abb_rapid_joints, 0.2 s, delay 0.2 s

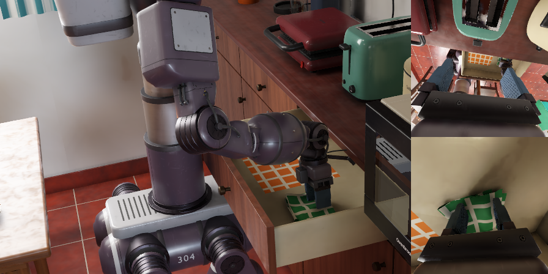R joints -7 32 -27 92 15 -76 26, 332 -349 720, 1 -19 -98, 0 -98 19, 51. L joints 88 24 -75 86 -90 88 -101, 546 -76 1181, 0 0 -100, 0 -100 0, 94. Torso joints 362. Camera -241 -1704 1670, 19 87 -45, 96 -26 -10
T_ROB_R: MoveAbsJ [-7.0,32.1,-27.3,92.5,15.5,-76.1,26.2], vmax, fine, tool0;
T_ROB_R: g_MoveTo 50.7;
T_ROB_L: MoveAbsJ [87.5,24.2,-74.8,86.1,-90.0,87.9,-101.4], vmax, fine, tool0;
T_ROB_L: g_MoveTo 94.0;
Set_torso [362.2];

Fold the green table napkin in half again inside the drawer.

T_ROB_R: MoveAbsJ [-6.7,31.5,-27.7,92.2,14.5,-76.8,26.8], vmax, fine, tool0;
T_ROB_R: g_MoveTo 44.2;
T_ROB_L: MoveAbsJ [87.5,24.2,-74.8,86.0,-90.0,87.9,-101.4], vmax, fine, tool0;
